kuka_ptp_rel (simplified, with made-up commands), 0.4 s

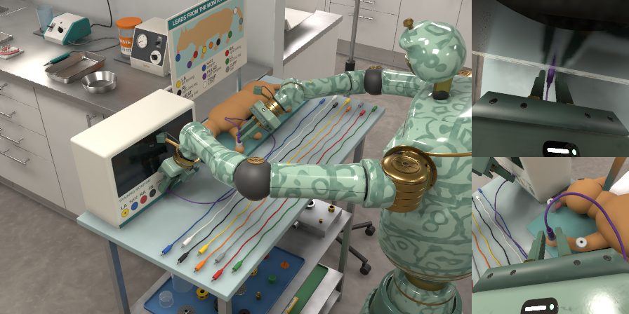R joints 79 26 -77 83 -116 43 -14, 637 4 72, 46 68 -57, 83 -56 -1, 22. L joints 101 36 -105 69 -129 72 -166, 694 314 53, 47 16 -87, -7 -97 -22, 21. Torso joints 312. Base. Camera -141 1184 1003, 46 -67 -58, -83 -55 -2

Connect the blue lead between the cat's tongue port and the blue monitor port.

R: PTP_REL {A1 0.40, A2 2.32, A3 0.44, A4 3.14, A5 -0.55, A6 0.56, A7 1.00}
R: GRIP(21.5)
L: PTP_REL {A1 1.48, A2 1.00, A3 -0.32, A4 2.55, A5 -0.39, A6 1.46, A7 0.56}
L: GRIP(25.5)
SET_base({forward -0.1, left 0.1, turn_left 0.05})
